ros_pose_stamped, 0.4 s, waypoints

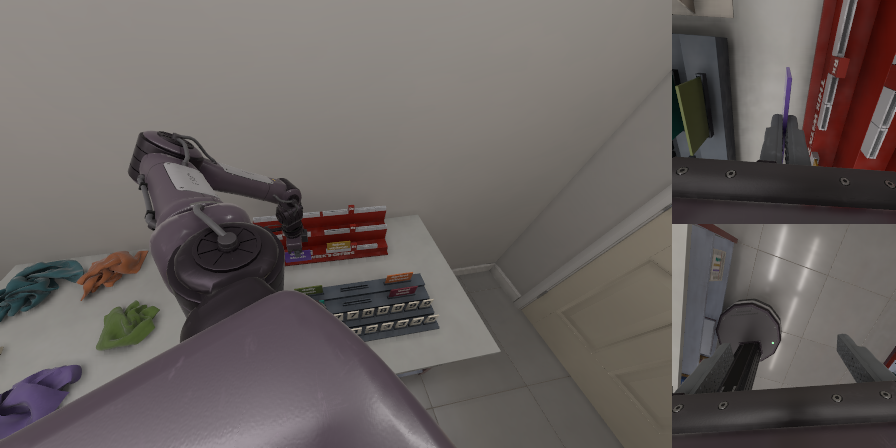R 398 -319 444, 0 0 -100, 0 -100 0, 110. L 249 567 152, 0 0 -100, 42 91 0, 3. Base. Head 57 46. Camera 97 69 839, 37 58 -73, 84 -55 0
right_pose: {position: {x: 0.3982, y: -0.3195, z: 0.4440}, orientation: {x: -1.000, y: 0.000, z: 0.001, w: 0.001}}
right_gripper: {position: 0.1100}
left_pose: {position: {x: 0.2493, y: 0.5666, z: 0.1518}, orientation: {x: -0.217, y: -0.976, z: -0.001, w: 0.000}}
left_gripper: {position: 0.0029}
base: {forward: 0.0000, left: 0.0000, turn_left: 0.000}
head: {pan: 0.994, tilt: 0.810}

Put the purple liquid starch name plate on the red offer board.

right_pose: {position: {x: 0.3982, y: -0.3194, z: 0.4441}, orientation: {x: -1.000, y: 0.000, z: 0.000, w: 0.001}}
left_pose: {position: {x: 0.1715, y: 0.6843, z: 0.1426}, orientation: {x: -0.222, y: -0.975, z: 0.002, w: 0.000}}
left_gripper: {position: 0.0000}
base: {forward: -0.0001, left: 0.0000, turn_left: 0.000}
head: {pan: 0.992, tilt: 0.811}
